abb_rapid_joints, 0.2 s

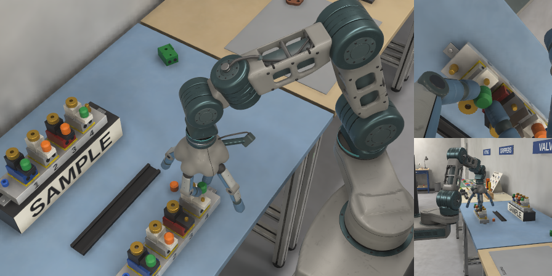R joints 48 -99 14 103 1 63 -40, 407 162 126, 1 0 -100, -1 100 0, 16, tips 0 -18 156, 97 0 156, 0 17 157, -97 0 155. Torso joints 576. Base. Camera -19 742 1149, 37 -52 -77, -82 -57 0
MoveAbsJ [47.8,-98.6,13.6,103.2,0.7,62.9,-40.2], vmax, fine, tool0;
g_MoveTo 15.7;
Set_thumb [0.0,-17.9,156.4];
Set_index [97.2,0.0,155.6];
Set_middle [0.0,16.8,156.7];
Set_ring [-97.4,0.0,155.3];
Set_torso [576.4];
Set_base [0.0,0.0,0.0];

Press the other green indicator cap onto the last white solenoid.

MoveAbsJ [47.9,-99.0,14.2,104.2,-0.1,61.5,-39.3], vmax, fine, tool0;
g_MoveTo 1.2;
Set_thumb [0.0,-9.7,152.5];
Set_index [97.3,0.0,155.6];
Set_middle [0.0,3.3,149.8];
Set_ring [-97.5,0.0,155.3];
Set_base [0.1,0.0,0.0];
